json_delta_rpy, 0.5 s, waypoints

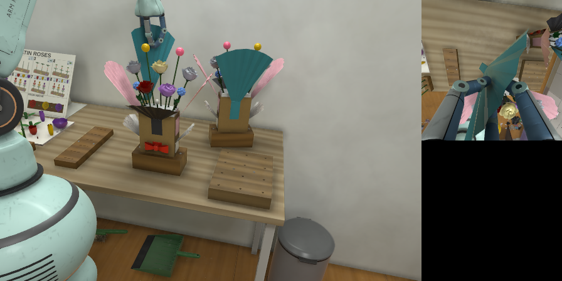R 256 -500 348, 0 -12 -99, -95 -32 4, 0, tips 0 -10 146, 6 4 146, -6 4 146. Base. Camera -741 -53 570, 72 -51 -47, -55 -83 7

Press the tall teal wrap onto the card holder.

{"arm": {"position": {"x": -35.9, "y": -20.8, "z": -7.7}, "rotation": {"roll": -3.8, "pitch": 9.1, "yaw": -33.4}, "thumb": {"thumb_x": 0.0, "thumb_y": 8.4, "thumb_z": -4.4}, "index": {"index_x": -9.9, "index_y": -6.5, "index_z": -6.0}, "middle": {"middle_x": 10.1, "middle_y": -6.5, "middle_z": -6.8}}, "base": {"forward": -0.2, "left": -0.1, "turn_left": 0.0}}
